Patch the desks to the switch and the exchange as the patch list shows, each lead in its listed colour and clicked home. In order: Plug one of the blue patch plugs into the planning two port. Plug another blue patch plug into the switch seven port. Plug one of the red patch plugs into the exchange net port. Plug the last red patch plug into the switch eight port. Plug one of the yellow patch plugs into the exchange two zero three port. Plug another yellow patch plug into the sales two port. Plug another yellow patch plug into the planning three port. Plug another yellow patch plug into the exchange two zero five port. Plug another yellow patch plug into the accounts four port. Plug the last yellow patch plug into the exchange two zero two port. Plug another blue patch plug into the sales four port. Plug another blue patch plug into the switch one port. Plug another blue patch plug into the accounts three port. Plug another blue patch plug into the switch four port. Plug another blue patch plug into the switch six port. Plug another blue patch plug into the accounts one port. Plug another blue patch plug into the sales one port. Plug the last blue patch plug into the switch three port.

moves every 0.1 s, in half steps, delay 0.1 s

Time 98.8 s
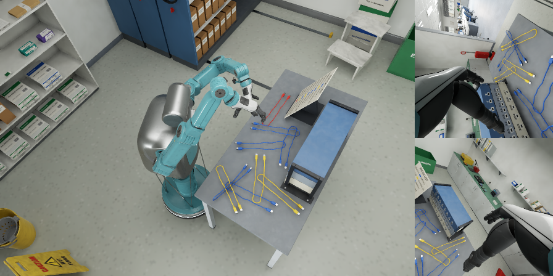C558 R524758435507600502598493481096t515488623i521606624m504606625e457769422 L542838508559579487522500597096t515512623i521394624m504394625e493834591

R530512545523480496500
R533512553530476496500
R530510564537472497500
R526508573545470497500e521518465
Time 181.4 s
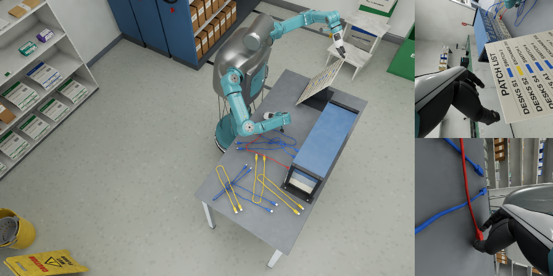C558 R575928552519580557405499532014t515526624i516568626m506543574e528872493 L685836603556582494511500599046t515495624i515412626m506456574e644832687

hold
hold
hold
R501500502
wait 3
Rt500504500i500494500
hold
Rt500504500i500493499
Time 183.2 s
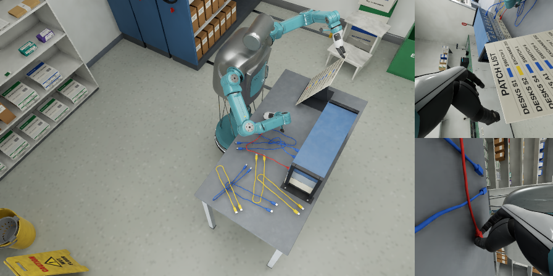C558 R575928552519580557405499532003t515533624i516557625m506544572e528872493 L685836603556582494511500599046t515495624i515412626m506456574e644832687

Rm500500497
Rm500500497
hold
Rt501510497m500500497
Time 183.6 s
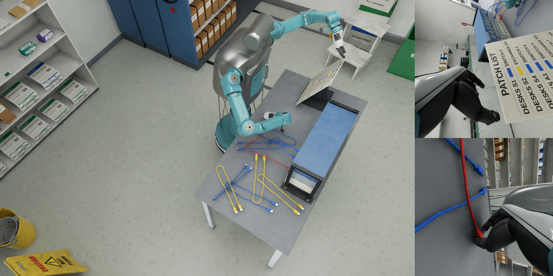C558 R575928552519580557405499532003t515533624i516558625m506544567e528872493 L685836603556582494511500599046t515495624i515412626m506456574e644832687

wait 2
Rm500500497
R500490500
R500468500
R501446497m500501498e498474485
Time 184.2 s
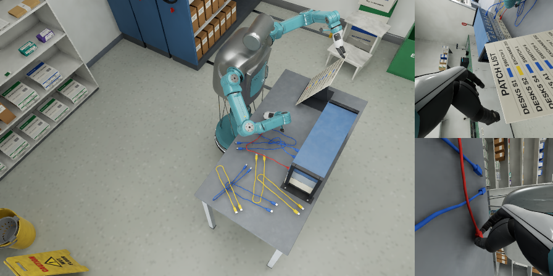C558 R575925552519580557405499532003t515533624i516558625m506544564e528871493 L685836603556582494511500599046t515495624i515412626m506456574e644832687

R499432494e498466480
R497422490500502500500
R495410487500506500500t502512496i502488495
R491402480500514500500t502515495i502485494
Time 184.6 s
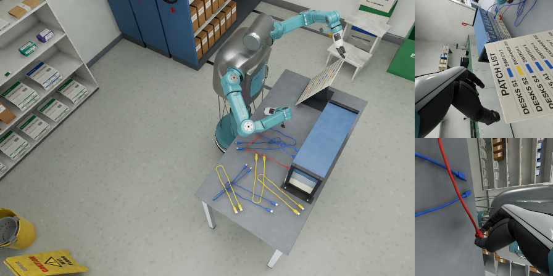C558 R574908550521580557406500534004t515533624i516558625m506545563e526863488 L685836603556582494511500599046t515495624i515412626m506456574e644832687

R489400472500524500500t503518494i503483493
R486406464501532502500t502520493i503481492e442448471
R483416459503534501500t503523491i504478490e435448475
R483426454503536501500t503525489i504476488
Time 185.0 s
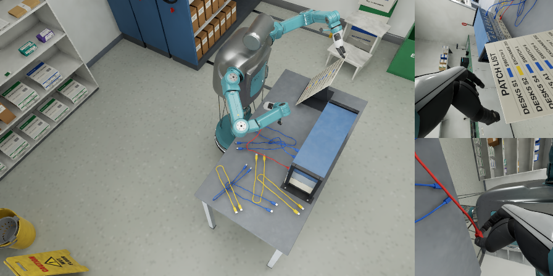C558 R572888543532580551415500553003t515533624i516557625m506545562e514853482 L685836603556582494511500599046t515495624i515412626m506456574e644832687

R482436453502538499500
R482444453500538500500
R481452451500536500500t503522491i504478490
R483458450500536500500t502514495i503485494
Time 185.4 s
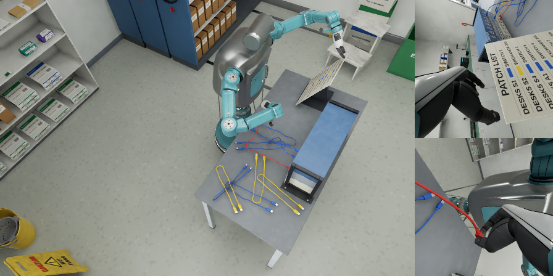C558 R568876532545580540433500574003t515534623i516557625m506545562e498845481 L685836603556582494511500599046t515495624i515412626m506456574e644832687

R483462450500538500500t502509497i502490496
R483466450501538502500
R486470451502536499500
R487474450500536500500
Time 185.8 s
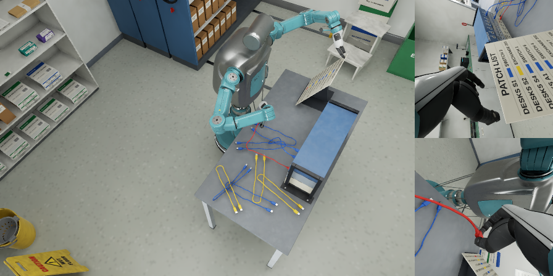C558 R565868521554580527456500590004t516533623i517558624m506545562e484838483 L685836603556582494511500599046t515495624i515412626m506456574e644832687

R487478450500538500500
R490480450500538500500
R492482449500538500500
R492484447500538500500
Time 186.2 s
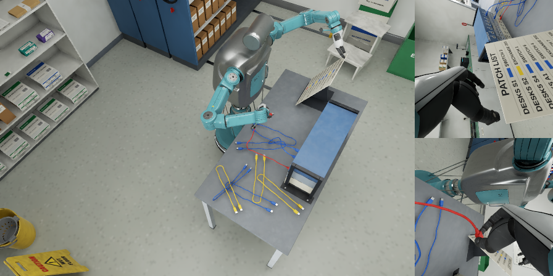C558 R563864510559580511483500598004t516533623i517558624m506545562e473833488 L685836603556582494511500599046t515495624i515412626m506456574e644832687

R492488447500536500500
R492492447500536500500
R495494443500538500500
R496498440500538500500
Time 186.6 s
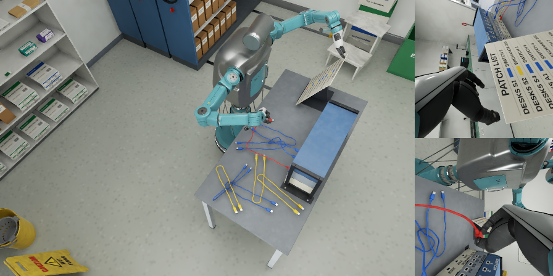C558 R562862497560580494510500599004t516533623i517558624m506545562e466830492 L685836603556582494511500599046t515495624i515412626m506456574e644832687

R496500437497538499500
R501504433497538499500
R507508432500538500500
R517516426500538500500
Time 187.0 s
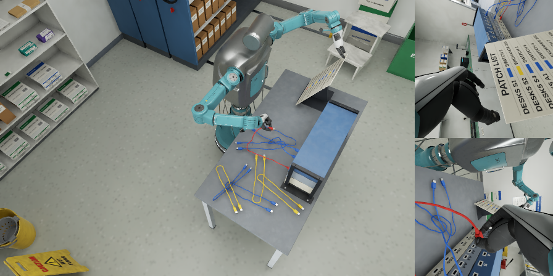C558 R562863482556580478537500593004t516533623i517558624m506545562e463828494 L685836603556582494511500599046t515495624i515412626m506456574e644832687

R528520420500536500500t501512497i501488496
R538524418500530500500
R548528419498520501500t502515496i502486495
R553530428497512499500t502518494i503483493
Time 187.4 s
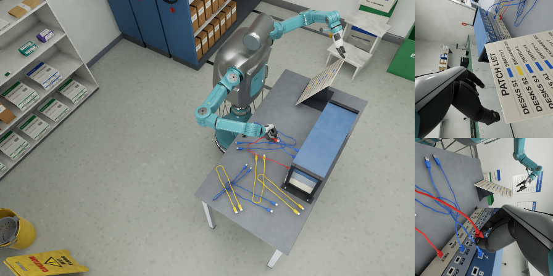C558 R569868465550580467556500583004t516533624i516558625m506545562e470833489 L685836603556582494511500599046t515495624i515412626m506456574e644832687

R555530439t503520493i504480492
R550528451t503523491i504478490e561524474
R546524460t503525490i503475488
R541520467
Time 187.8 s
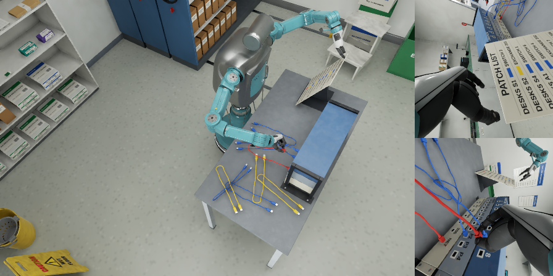C558 R579874453550579465558500582002t514534623i520557625m506545562e483839484 L685836603556582494511500599046t515495624i515412626m506456574e645833687

R534520476t506523491i501477489
R522514483t506516495i501485494
R509504492500500500500t505512497i501490497
R502500499
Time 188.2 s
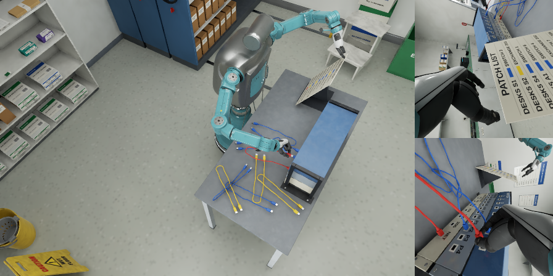C558 R585877449550580465558500582004t516533624i516557625m506545562e490841482 L685836603556582494511500599046t515495624i515412626m506456574e645833687

Rt502512496
Rt501511496i502488495
hold
hold
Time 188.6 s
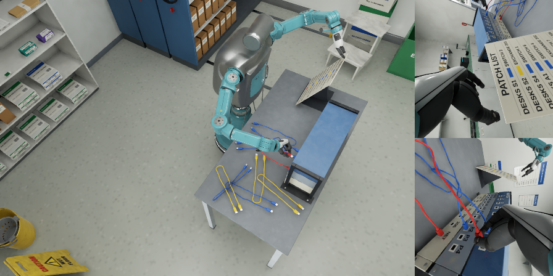C558 R585877450550580465558500582004t517533624i516558625m506545562e490841482 L685836603556582494511500599046t515495624i515412626m506456574e645833687

hold
hold
hold
hold
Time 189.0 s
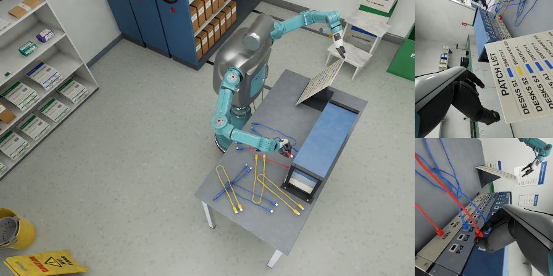C558 R585877450550580465558500582004t517533624i516558625m506545562e490841482 L685836603556582494511500599046t515495624i515412626m506456574e645833687

Rt500512497i502489497
hold
hold
hold
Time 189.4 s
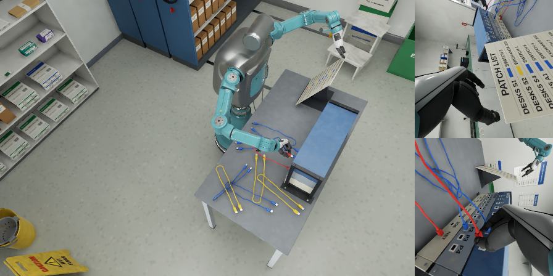C558 R584877450550580465558500582004t517533624i516558625m506545562e490841482 L685836603556582494511500599046t515495624i515412626m506456574e645833687

Rt500511496i502487495
R503500498501498502500
R507498496502494503500
R509498495502490503500
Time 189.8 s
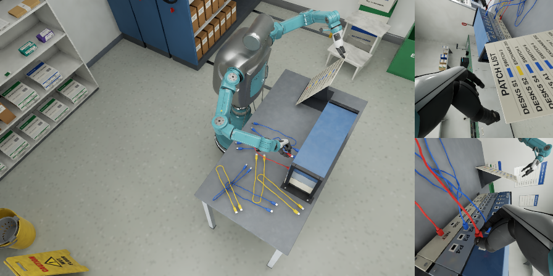C558 R585877449549580467556500583004t516533624i516557625m506545562e491841482 L685836603556582494511500599046t515495624i515412626m506456574e645833687

R508498493502490503500
R508498493502494503500
R509500495
R510500494
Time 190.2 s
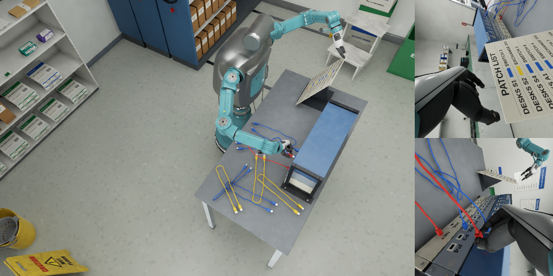C558 R587876448549582470552500585004t516533624i516557625m506545562e496842481 L685836603556582494511500599046t515495624i515412626m506456574e645833687

R509500495
R508500493
R509500495
R509500492
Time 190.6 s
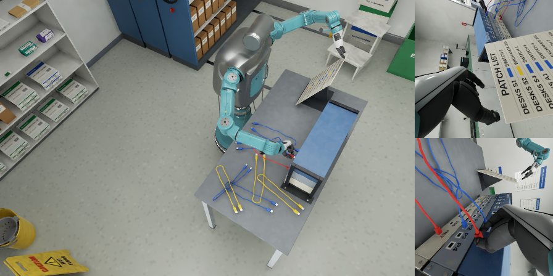C558 R588876447549582470552500585004t516533624i516557625m506545562e499842480 L685836603556582494511500599046t515495624i515412626m506456574e645833687

R509500492t500514496i502487495
R509500492t499517495i502484494
Rt500520493i503481492
Rt500522492i504478490
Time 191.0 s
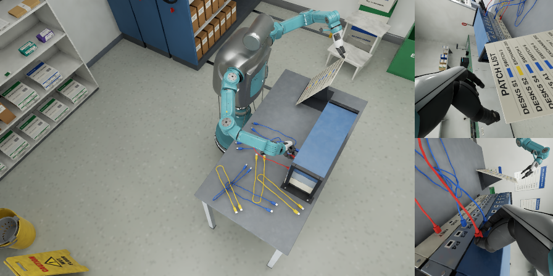C558 R589876446549582470552500585003t517533624i516558625m506545562e501842480 L685836603556582494511500599046t515495624i515412626m506456574e645833687

Rt500524490i504475488
Rt501526489i505474487
hold
hold
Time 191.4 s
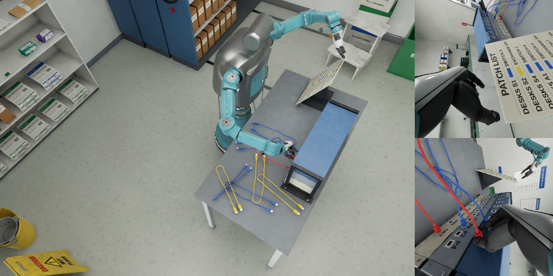C558 R589876446549582470552500585002t517534624i516557625m506545562e501842480 L685836603556582494511500599046t515495624i515412626m506456574e645833687

hold
hold
hold
hold
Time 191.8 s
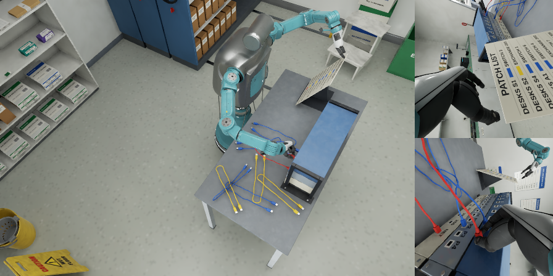C558 R589876446549582470552500585002t517534624i516557625m506545562e501842480 L685836603556582494511500599046t515495624i515412626m506456574e645833687

hold
R510502494t500527489i506472486
R515502489500502500500t500528488i506471485
R518502487t500528487
R520502486
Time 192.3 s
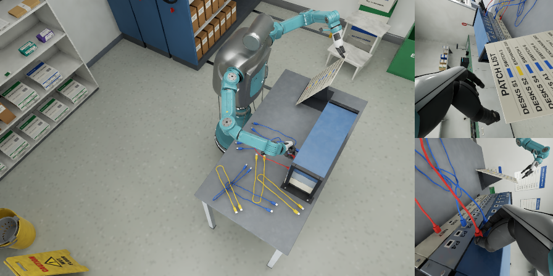C558 R590876446548582470552500585002t517534624i516557625m506545562e503842480 L684836603556582493511500599046t515495624i515412626m506456574e645833687

R517502486499498498500
R515502487t502529487
R516500488499502498500
R518500492499506498500
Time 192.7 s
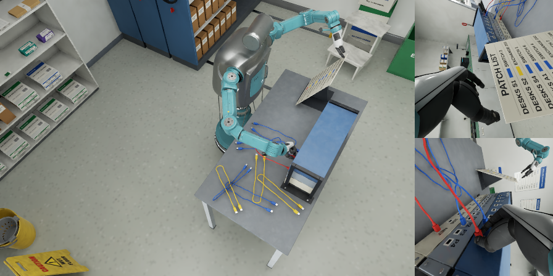C558 R591876445549582471551500586002t519535623i516558625m506545562e505842480 L684836603556582493511500599046t515495624i515412626m506456574e645833687

R517502490
hold
R516502488499500498500
hold
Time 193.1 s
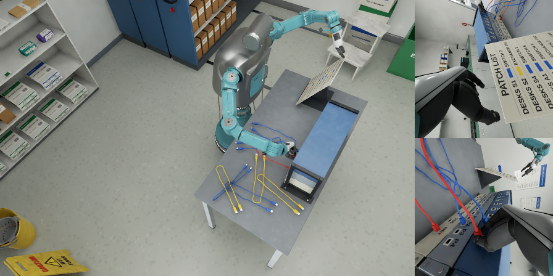C558 R591876445548583470553500585002t520535623i516557625m506545562e505842480 L684836603556582493511500599046t515495624i515412626m506456574e645833687

hold
hold
R507504496t499515495i503485494
R500504500t499500500i500499500
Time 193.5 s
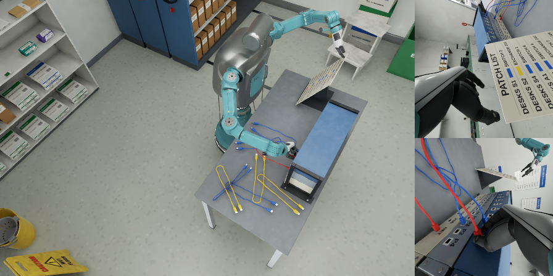C558 R591876445548582470552500585002t521534623i517558625m506545562e504842480 L684836603556582494511500599046t515495624i515412626m506456574e645833687

R500504500t500499500i500501500
Rt500499500i499501500
Rt500499500i499502500
R498500504t500498500i499502500
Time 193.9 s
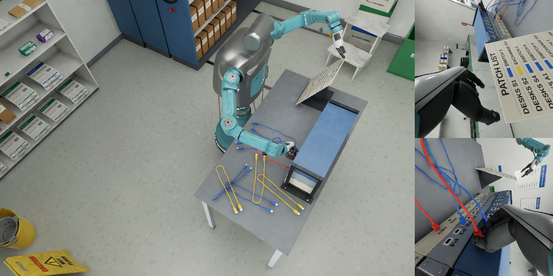C558 R592876445549582470553500585006t521532624i516560625m506545562e503842480 L685836603556582494511500599046t515495624i515412626m506456574e645833687

R480488514t498494500i499507500m500499504
R459474528t495493500
R441466538t495496500m500499508
R434462545m500500505
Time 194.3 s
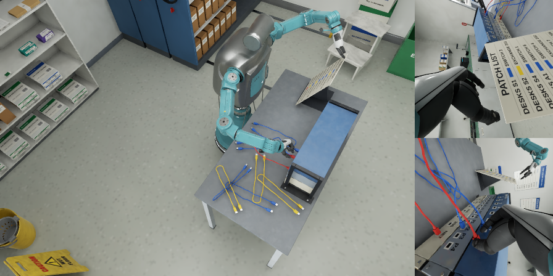C558 R584872450549582469553500585015t517526624i516566625m506544567e493840481 L685836603556582494511500599046t515495624i515412626m506456574e645833687

R432460546
R430464547m500500502
R434480545m500500502
R440496544m500500502
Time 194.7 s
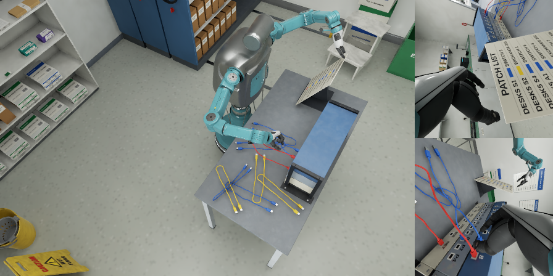C558 R569865460549582469553500585015t515526624i515567625m506544571e475835486 L685836603556582494511500599046t515495624i515412626m506456574e645833687

R448506539m500500502
R458510531m500500502
R476506518m500500502
R491502508
